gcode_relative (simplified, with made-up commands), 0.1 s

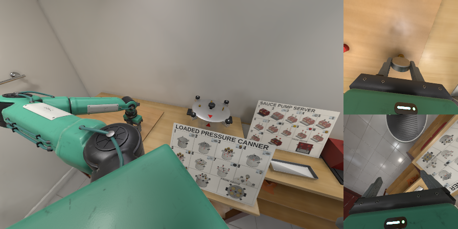R 397 -148 1146, 0 0 -100, 0 100 0, 110. L 177 646 861, 0 -1 -100, 57 -82 1, 51. Base. Head 57 41. Camera 98 73 1453, 41 63 -66, 84 -54 0

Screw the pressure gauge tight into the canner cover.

T2 G91 G1 X2.7 Y-1.6 Z15.1 A0.0 B0.0 C0.0 S40.8
